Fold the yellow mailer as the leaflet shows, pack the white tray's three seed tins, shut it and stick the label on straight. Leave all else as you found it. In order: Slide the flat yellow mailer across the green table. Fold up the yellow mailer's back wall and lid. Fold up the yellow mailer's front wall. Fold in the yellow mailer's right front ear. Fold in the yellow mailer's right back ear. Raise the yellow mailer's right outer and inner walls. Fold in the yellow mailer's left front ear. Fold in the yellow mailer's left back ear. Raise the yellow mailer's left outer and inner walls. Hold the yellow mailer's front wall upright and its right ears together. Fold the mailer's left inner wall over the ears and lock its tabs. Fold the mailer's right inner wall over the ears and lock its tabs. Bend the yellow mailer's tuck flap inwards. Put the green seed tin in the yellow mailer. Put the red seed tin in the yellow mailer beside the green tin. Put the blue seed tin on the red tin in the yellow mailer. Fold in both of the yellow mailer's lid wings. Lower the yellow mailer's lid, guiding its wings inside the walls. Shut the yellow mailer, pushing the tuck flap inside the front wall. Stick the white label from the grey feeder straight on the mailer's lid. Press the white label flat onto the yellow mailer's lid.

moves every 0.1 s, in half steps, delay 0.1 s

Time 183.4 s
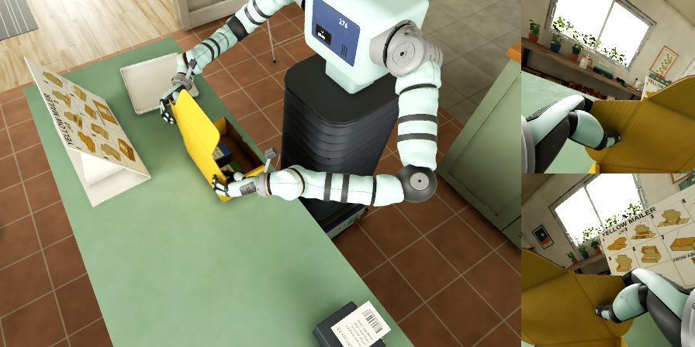C555 R433699438535532412407502463006t513530605i518548605m503549606e475698549 L469699386431531565568498573007t513470604i518451605m504450605e588677367

R504496499500506500500t501514495i499490497m500495498 L501498504500494502500t500494498i500503498m500501499
R504498499500506500500 L501498504500494500500t500499500i500501500m500501500
R504498499500508500500t501510497 L501496504500492500500t500495498i500504499m500502499
R506498499500510500500i500492497 L502498507500490500500t501492497i499506498m500503499
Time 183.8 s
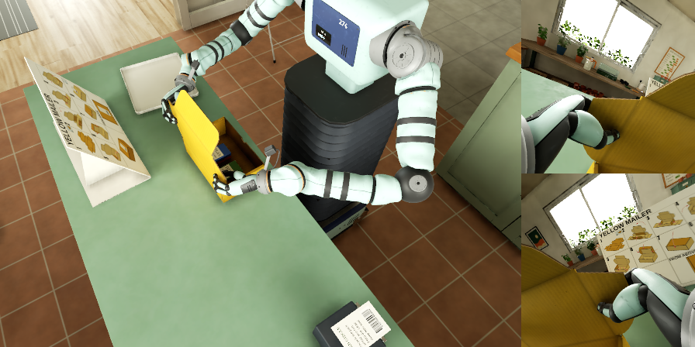C555 R434699438530532410405502469000t513534603i517545605m503547605e479701547 L469699386427531561564498577003t513467604i518453605m503451605e589682370

R508498500500518500500m500497499 L502498507500482500500t501489496i499508497m500504499
R508498500500528500500t501508497i500493497 L504496507500472502500
R510498500500534502500t501507498i499494498 L506496508498466501500
R510498500500536502500t501506498i499495498 L504498507498464500500
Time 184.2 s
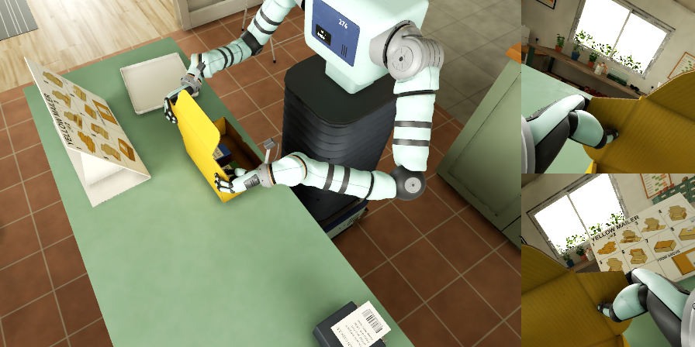C555 R434699438513532406401501487000t513534603i518545605m503547605e492710539 L470699387417532546549499587000t513465603i517455604m503452605e590696381

R508498500500536500500t501505498m501498499e573530444 L502498507500464500500
R508498500500534500500t501504498i500496498e561520451 L502498507500464500500
R508498500502534500500t501504499i500497499m500499499e559514452 L502498507500464500500
R508498500502536500500t501505499e557510452 L502498507498464501500
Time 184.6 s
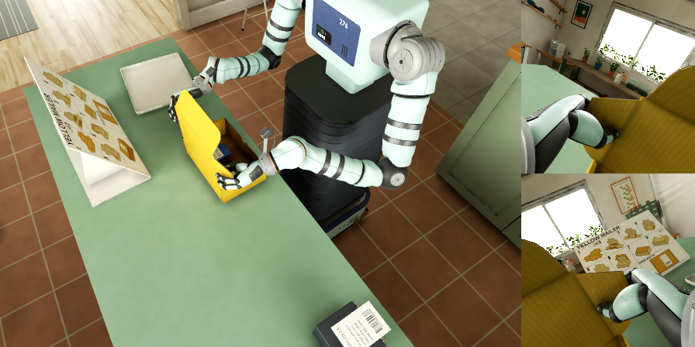C555 R435699438488533406401502513000t513533604i518544604m504547605e506715528 L470699387408532524524498597000t513466603i517455604m503453605e586708398

R508498500500536502500t501510497i499495498m500498499e555506451 L502498509498464501500
R508498500500534502500t501509497i499496498e548502456 L504498509500466500500t501493497i500504499m500502499
R510498500500530500500t500503499i500499500m500499500e536498463 L504496509500470500500t500498499i500501499m500501499
R508496500500526500500t500499500i501501500m500501500e525498471 L502496509498474500500t500501500i500499500m500499500
